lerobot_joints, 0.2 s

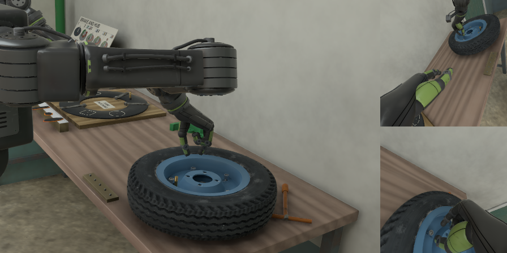R joints 90 25 -108 96 50 -80 107, 548 -114 128, 0 0 -100, 89 -45 0, 10, tips 15 29 125, 15 65 125, 6 43 72, -10 40 66, -22 39 59. L joints 71 86 -66 113 104 -60 -21, 415 337 252, -1 -1 -100, -71 71 0, 32, tips 68 -88 86, 32 -130 110, 5 -139 115, -21 -130 111, -46 -110 96. Torso joints 467. Base. Camera -275 -885 607, 68 65 -34, 71 -70 7
{"right_j1.pos": 89.5, "right_j2.pos": 25.4, "right_j3.pos": -108.2, "right_j4.pos": 95.6, "right_j5.pos": 50.3, "right_j6.pos": -79.6, "right_j7.pos": 107.0, "right_grip.pos": 11, "right_thumb_x.pos": 15.3, "right_thumb_y.pos": 28.9, "right_thumb_z.pos": 124.7, "right_index_x.pos": 15.2, "right_index_y.pos": 65.0, "right_index_z.pos": 125.3, "right_middle_x.pos": 6.3, "right_middle_y.pos": 42.9, "right_middle_z.pos": 71.9, "right_ring_x.pos": -9.9, "right_ring_y.pos": 40.1, "right_ring_z.pos": 66.3, "right_little_x.pos": -21.5, "right_little_y.pos": 38.7, "right_little_z.pos": 59.3, "left_j1.pos": 71.0, "left_j2.pos": 86.0, "left_j3.pos": -65.7, "left_j4.pos": 112.7, "left_j5.pos": 104.2, "left_j6.pos": -60.5, "left_j7.pos": -21.2, "left_grip.pos": 33, "left_thumb_x.pos": 68.2, "left_thumb_y.pos": -87.9, "left_thumb_z.pos": 86.2, "left_index_x.pos": 32.2, "left_index_y.pos": -129.9, "left_index_z.pos": 109.7, "left_middle_x.pos": 5.5, "left_middle_y.pos": -139.2, "left_middle_z.pos": 115.4, "left_ring_x.pos": -21.2, "left_ring_y.pos": -130.4, "left_ring_z.pos": 110.5, "left_little_x.pos": -45.5, "left_little_y.pos": -110.3, "left_little_z.pos": 96.1, "t1.pos": 467.2, "forward.pos": 0.0, "left.pos": 0.0, "turn_left.pos": 0.0}

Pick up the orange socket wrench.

{"right_j1.pos": 89.6, "right_j2.pos": 25.4, "right_j3.pos": -108.1, "right_j4.pos": 95.6, "right_j5.pos": 50.4, "right_j6.pos": -79.5, "right_j7.pos": 106.6, "right_grip.pos": 10, "right_thumb_x.pos": 15.3, "right_thumb_y.pos": 28.7, "right_thumb_z.pos": 124.2, "right_index_x.pos": 15.3, "right_index_y.pos": 65.3, "right_index_z.pos": 125.3, "right_middle_x.pos": 5.8, "right_middle_y.pos": 43.1, "right_middle_z.pos": 72.9, "right_ring_x.pos": -10.0, "right_ring_y.pos": 40.1, "right_ring_z.pos": 65.9, "right_little_x.pos": -21.3, "right_little_y.pos": 38.7, "right_little_z.pos": 59.4, "left_j1.pos": 71.0, "left_j2.pos": 85.7, "left_j3.pos": -65.7, "left_j4.pos": 112.6, "left_j5.pos": 104.0, "left_j6.pos": -60.5, "left_j7.pos": -21.0, "left_grip.pos": 33, "left_thumb_x.pos": 68.5, "left_thumb_y.pos": -87.2, "left_thumb_z.pos": 86.4, "left_index_x.pos": 31.9, "left_index_y.pos": -130.4, "left_index_z.pos": 109.0, "left_middle_x.pos": 5.6, "left_middle_y.pos": -138.9, "left_middle_z.pos": 116.1, "left_ring_x.pos": -21.3, "left_ring_y.pos": -130.4, "left_ring_z.pos": 110.5, "left_little_x.pos": -45.8, "left_little_y.pos": -110.8, "left_little_z.pos": 95.4, "t1.pos": 467.2, "forward.pos": 0.0, "left.pos": 0.0, "turn_left.pos": 0.0}
